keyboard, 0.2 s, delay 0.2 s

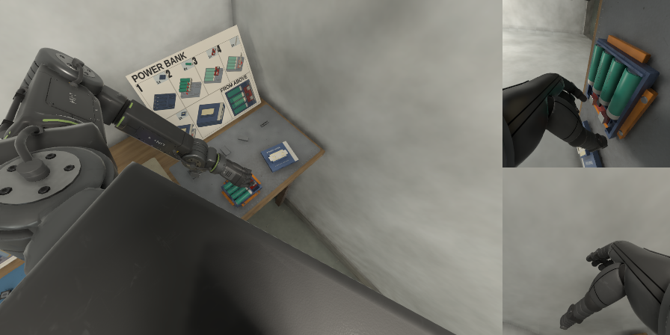R 248 28 305, -42 27 87, 91 13 40, 81, tips 13 -10 103, 18 89 104, 3 90 105, -11 90 102, -24 88 86. L -20 630 288, 48 76 45, -65 -4 76, 41, tips 13 -3 105, 12 -75 106, 5 -37 62, -8 -34 55, -18 -33 50. Base. Head 28 63. Camera 666, 0 89 45, 100 0 0

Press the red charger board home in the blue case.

L> f8 w1
